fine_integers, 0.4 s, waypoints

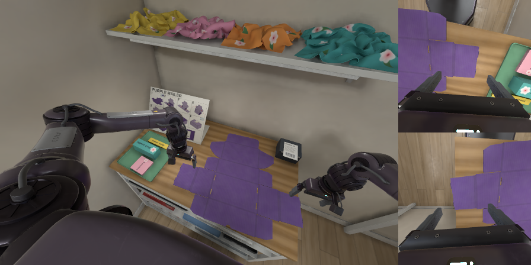R 514 -283 147, -1 5 -100, -13 99 5, 110. L 442 272 148, 1 -5 -100, -13 99 -5, 110. Base. Camera 129 34 794, 61 29 -74, 43 -90 0
51447,-28345,14730,2037,-31299,-825,11000,44156,27245,14765,-1997,31322,-807,11000,0,0,0

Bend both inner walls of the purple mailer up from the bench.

51423,-28322,8547,2030,-31302,-837,11000,44149,27278,8539,-2004,31328,-796,11000,5,0,0
